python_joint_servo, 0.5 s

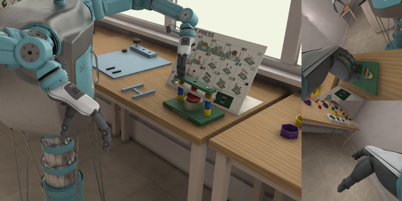R joints 73 135 -62 139 -89 52 -148, 271 -479 259, 0 0 -100, 96 -29 0, 96, tips 15 -12 123, 21 106 124, 4 106 125. L joints 106 56 -108 94 130 -60 -67, 473 231 157, 0 -2 -100, 0 100 -2, 43, tips 15 -18 124, 24 -76 125, 7 -76 125. Torso joints 321. Base. Camera 496 -1176 710, -9 89 -44, 99 11 1
right.servo_j([1.272, 2.358, -1.079, 2.430, -1.562, 0.901, -2.589])
right.gripper.move(0.096)
right.move_thumb(0.015, -0.012, 0.123)
right.move_index(0.021, 0.106, 0.124)
right.move_middle(0.004, 0.106, 0.125)
left.servo_j([1.843, 0.985, -1.888, 1.635, 2.263, -1.044, -1.172])
left.gripper.move(0.043)
left.move_thumb(0.015, -0.018, 0.124)
left.move_index(0.024, -0.076, 0.125)
left.move_middle(0.007, -0.076, 0.125)
torso.move(0.321)
base.move(0.000, 0.000, 0.000)

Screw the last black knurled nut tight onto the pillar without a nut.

right.servo_j([1.271, 2.357, -1.078, 2.431, -1.564, 0.901, -2.587])
left.servo_j([2.111, 1.115, -2.180, 2.038, 1.558, -0.629, 0.122])
left.move_middle(0.006, -0.076, 0.125)
